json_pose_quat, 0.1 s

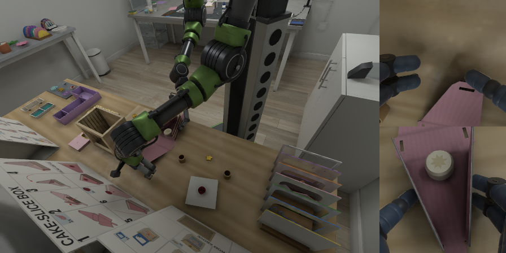R 374 98 24, 63 31 -71, 43 -90 0, 58, tips 0 -37 146, 12 39 147, -12 38 147. L 572 259 24, -7 8 -99, 58 -81 -10, 46, tips 0 32 129, 12 -31 130, -12 -31 130. Base. Camera 496 638 593, -23 -63 -74, -89 45 -10
{"right": {"position": [0.374, 0.098, 0.024], "rotation": [0.086, -0.902, -0.205, -0.371], "gripper": 0.058, "thumb": [0.000, -0.037, 0.146], "index": [0.012, 0.039, 0.147], "middle": [-0.012, 0.038, 0.147]}, "left": {"position": [0.572, 0.259, 0.024], "rotation": [0.047, -0.951, -0.305, 0.022], "gripper": 0.046, "thumb": [0.000, 0.032, 0.129], "index": [0.012, -0.031, 0.130], "middle": [-0.012, -0.031, 0.130]}, "base": [0.000, 0.000, 0.000]}

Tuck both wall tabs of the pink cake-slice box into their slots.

{"right": {"rotation": [0.086, -0.901, -0.204, -0.372], "gripper": 0.057, "index": [0.012, 0.037, 0.147]}, "left": {"position": [0.564, 0.253, 0.053], "rotation": [0.047, -0.951, -0.305, 0.023], "thumb": [0.000, 0.033, 0.130]}}
